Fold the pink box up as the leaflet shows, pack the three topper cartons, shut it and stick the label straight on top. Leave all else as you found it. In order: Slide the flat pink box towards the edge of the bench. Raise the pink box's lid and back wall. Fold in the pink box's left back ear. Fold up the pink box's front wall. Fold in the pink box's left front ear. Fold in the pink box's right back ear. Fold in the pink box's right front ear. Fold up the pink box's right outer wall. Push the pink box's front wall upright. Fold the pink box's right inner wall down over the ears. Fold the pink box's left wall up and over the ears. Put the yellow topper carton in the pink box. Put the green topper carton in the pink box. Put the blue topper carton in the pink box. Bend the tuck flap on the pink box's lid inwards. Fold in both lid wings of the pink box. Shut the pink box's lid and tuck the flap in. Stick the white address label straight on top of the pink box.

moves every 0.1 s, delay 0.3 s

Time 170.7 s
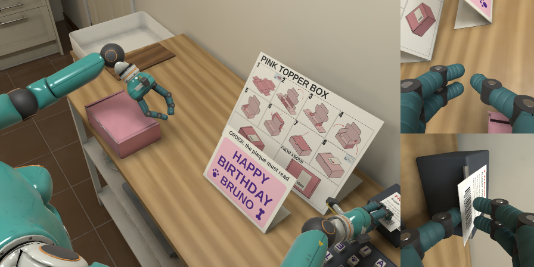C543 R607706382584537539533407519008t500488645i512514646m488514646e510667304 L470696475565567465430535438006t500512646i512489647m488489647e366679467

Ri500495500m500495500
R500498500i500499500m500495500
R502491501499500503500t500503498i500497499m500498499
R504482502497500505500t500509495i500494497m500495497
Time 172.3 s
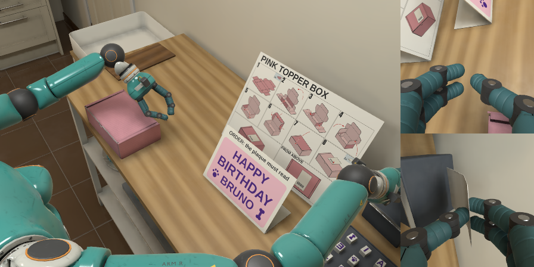C543 R613678386574557536549418529000t500495645i512507646m488508646e514645316 L470696475565567465430535438006t500512646i512489647m488489647e366679467

R450468493500497500500e491475461
R447473496500497501500
R444479503500496501500
R443483509500496501500
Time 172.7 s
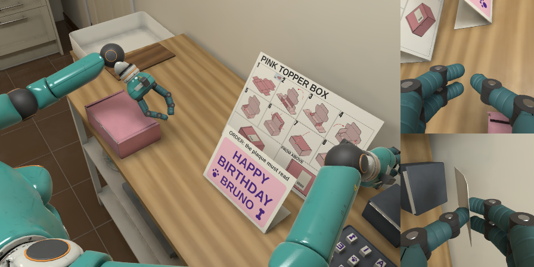C543 R596660384573556539547418531000t500495645i512507646m488508646e512635300 L470696475565567465430535438006t500512646i512489647m488489647e366679467

R443487515499496500500
R444490520500496500500
R444494524500496501500
R444495526500496501500
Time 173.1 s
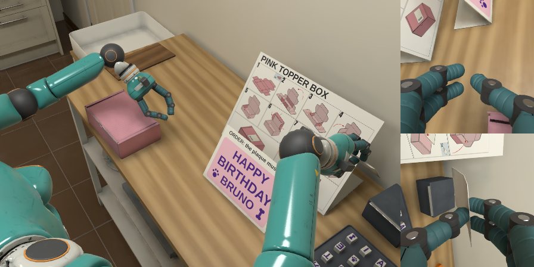C543 R572652387570557543546418534000t500495645i512507646m488508646e509629292 L470696475565567465430535438006t500512646i512489647m488489647e366679467

R445496528500496500500e506500522
R447498529500496500500e506499528
R448499530499496500500
R448500530499496500500
